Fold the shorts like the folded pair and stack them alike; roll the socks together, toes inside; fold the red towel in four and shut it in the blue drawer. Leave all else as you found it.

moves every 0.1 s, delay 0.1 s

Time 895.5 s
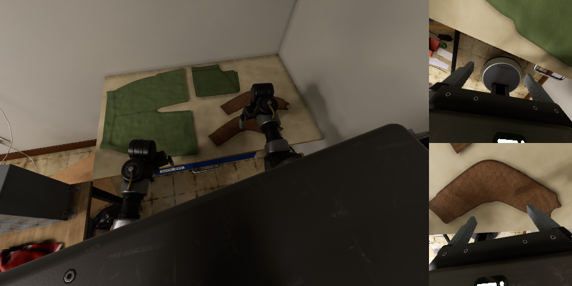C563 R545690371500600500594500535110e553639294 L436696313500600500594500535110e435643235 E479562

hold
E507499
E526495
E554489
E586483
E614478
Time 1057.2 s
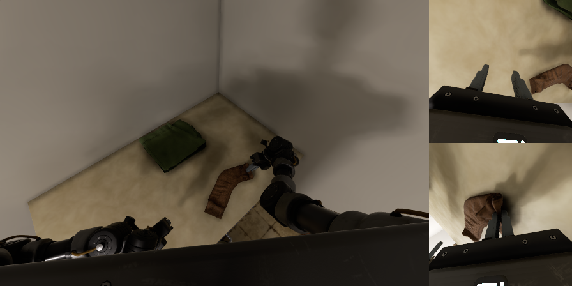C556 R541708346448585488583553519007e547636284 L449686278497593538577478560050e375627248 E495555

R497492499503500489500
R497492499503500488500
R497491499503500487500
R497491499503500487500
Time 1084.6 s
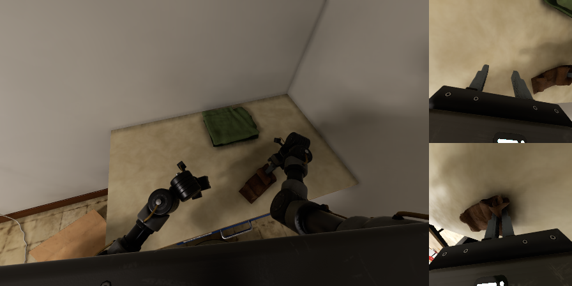C556 R565703343467593485584536541008e555639280 L483686318513593535595479521050e426647241 E495555

R496490497507497486500
R495491497508496486500
R494493497509496486500
R494493496510495486500
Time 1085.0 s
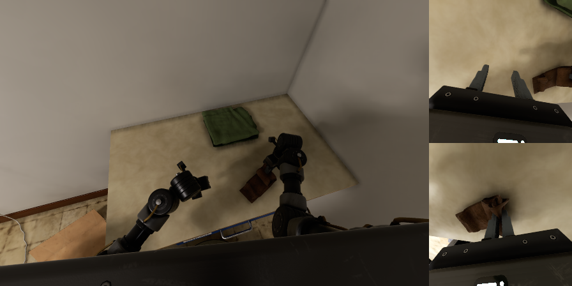C556 R563699341487599493587515547008e556643269 L483686318513593535595479521050e426647241 E495555

R493494495511494486500
R492494493512494487500
R491494492513494487500
R490494491513493487500
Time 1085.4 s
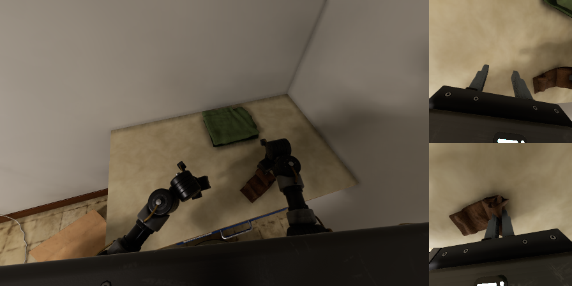C556 R560696339507599508584489554008e566646258 L483686318513593535595479521050e426647241 E495555

R489495491513493486500
R490496493512493487500
R491497493512493487500
R492499493512494488500
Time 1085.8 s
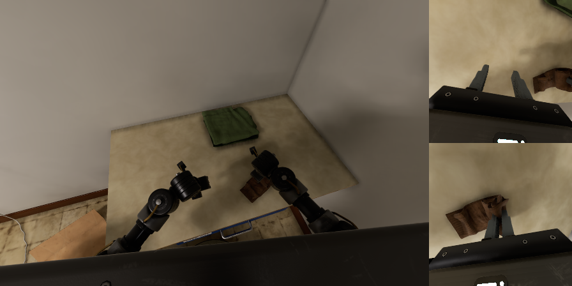C556 R555694336525593528573463557008e590642260 L483686318513593535595479521050e426647242 E495555

R494501493512494489500
R495502495512495490500
R495503496512495490500
R495504497511495490500
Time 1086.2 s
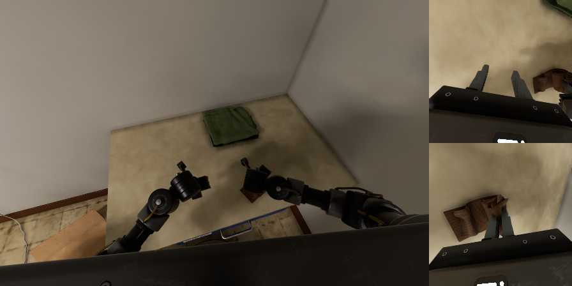C556 R552695332536582546561443555008e602629280 L483686318513593535595479521050e425647241 E495555

R494504497510495491500
R495504496510496491500
R495505496509496492500
R494506496509496492500
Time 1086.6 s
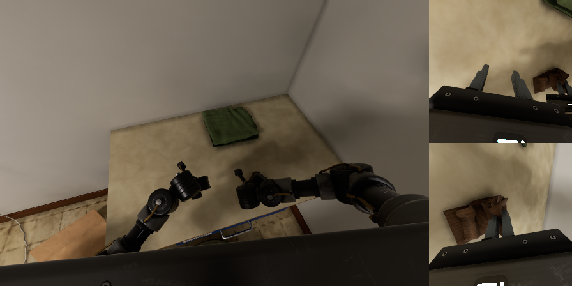C556 R550697330542568560549428548008e595622296 L483686318513593535595479521050e426647241 E495555

R495506496508496493500
R497503497505498495500
hold
R500500500
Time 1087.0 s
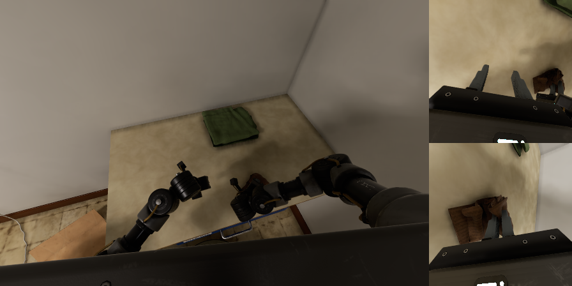C556 R548699328545557569539418542008e586622301 L483686318513593535595479521050e426647241 E495555

hold
hold
hold
hold
R498499496501499500500
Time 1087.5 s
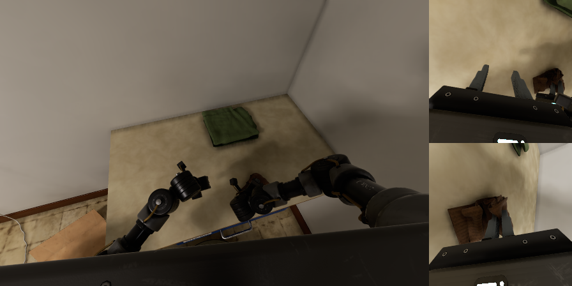C556 R548699328545557569539418542008e585622301 L483686318513593535595479521050e426647241 E495555

R496498493502498500500
R494498491502498500500
R494500490502498500500
R494502490502498500500
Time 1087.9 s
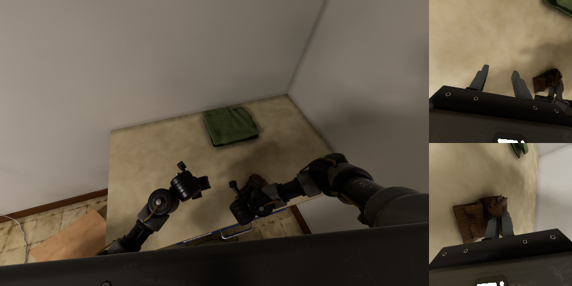C556 R547699326543556571539418542008e584622301 L483686318513593535595479521050e425647241 E495555

R494504492502497500500
R495506493502498500500
R496507495502498500500
R497505496
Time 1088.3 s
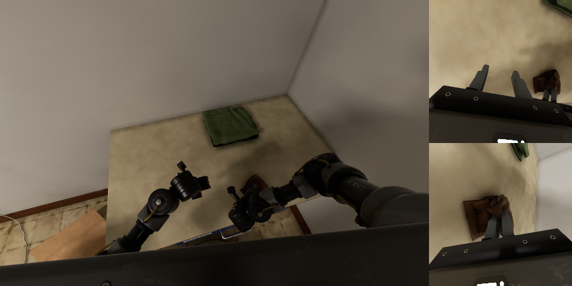C556 R544700323541554573538417541008e580623302 L483686318513593535595479521050e426647241 E495555

hold
hold
hold
R499502503
R498502506500500499518
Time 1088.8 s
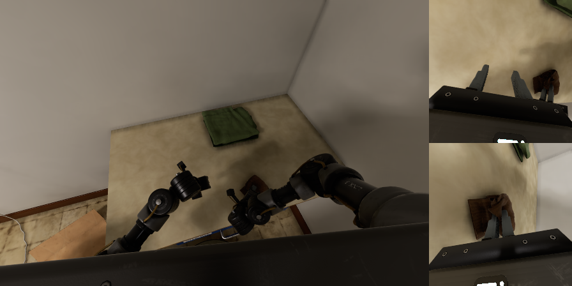C556 R544701322540554574537416540008e578623302 L483686318513593535595479521050e426647241 E495555

R499499505
R501495503500500500527
R501493500
R498493497499500501510
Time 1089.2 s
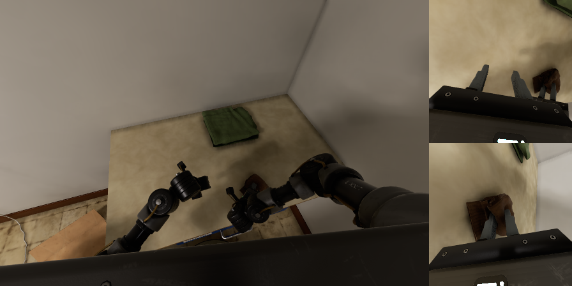C556 R543701323540554574537416540026e579623302 L483686318513593535595479521050e426647241 E495555

R491494490498500502500
R484495484497500503500e494503498
R484495483496500503500
R488495487495500504504
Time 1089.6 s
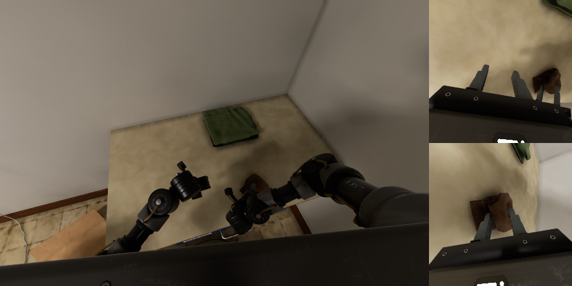C556 R540699320539557573539418542036e578623302 L483686318513593535595479521050e425647241 E495555

R494493493492501508500
R500490499489502511500
R504487504486502513500
R505486506486502514503
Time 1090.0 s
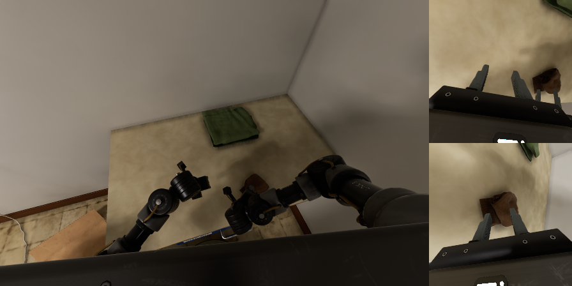C556 R537696316533568565548428551040e585623300 L483686318513593535595478521050e426647241 E495555

R504487507486501514500
R504489507487501513503
R505493507489501512500e519527435
R504497507491501510500e499531433
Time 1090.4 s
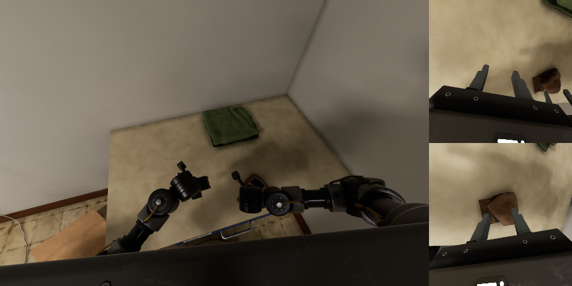C556 R538690319519586548561451562046e603627282 L483686318513593535595479521050e425647241 E495555

R503499507492500509503e479534430
R503500508492500509500e458535428
R505501508492501509500e440530436
R508503507491502509500e426523450
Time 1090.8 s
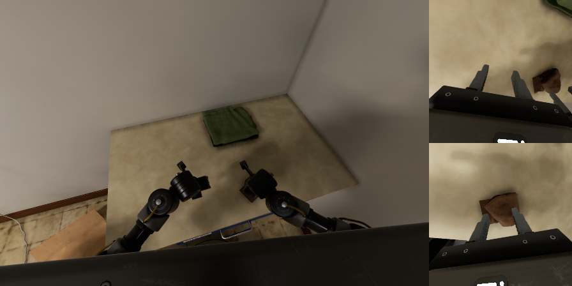C556 R540689323507593536568469567049e595641252 L483686318513593535595479521050e425647241 E495555

R510504506490501510500e418514470
R510506507489501511505e419506491
R508506508488501512500
R508505509489501511500
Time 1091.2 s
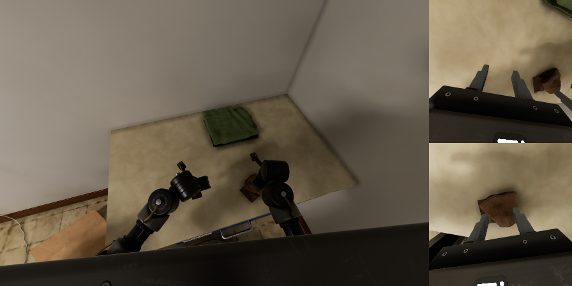C556 R546690326493597523572489569054e561648238 L483686318513593535595479521050e426647242 E495555

R507505508489501511500
R508505509490501510504
R508505509490501510500e494495534
R509506509491501509500e502495534
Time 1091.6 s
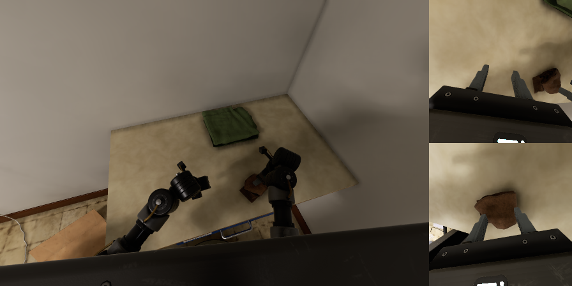C556 R550692329477597508573511568058e545646249 L483686318513593535595479521050e426647241 E495555

R509506510491500509500
R509506509492500508500
hold
R502501501499501501503
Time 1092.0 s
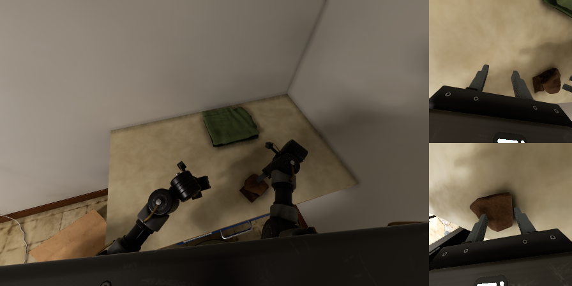C556 R554695333464593495570531564058e546644264 L483686318513593535595479521050e425647241 E495555

hold
R500499500500500500500
hold
hold
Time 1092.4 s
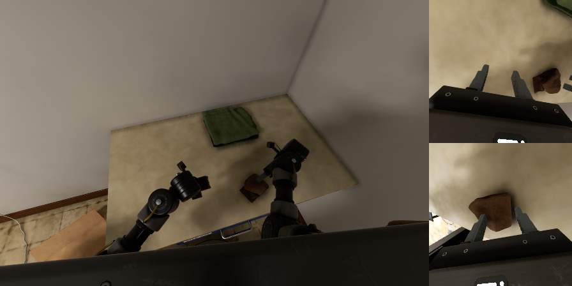C556 R554695333463593495570531564061e547644265 L483686318513593535595479521050e426647242 E495555

hold
hold
R499500499
hold
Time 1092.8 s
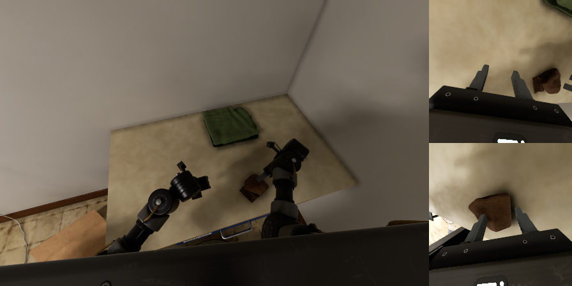C556 R554695333463593495570531564061e546644264 L483686318513593535595479521050e425647241 E495555

hold
R499500500
hold
hold
R500500500499500500500
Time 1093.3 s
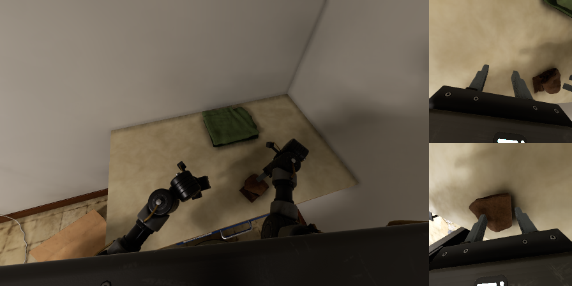C556 R554695333463593495570531564061e546644264 L483686318513593535595479521050e425647241 E495555

R500500501496499503500
R499500504493498506503
R498502505490497509500
R498504504488496511504
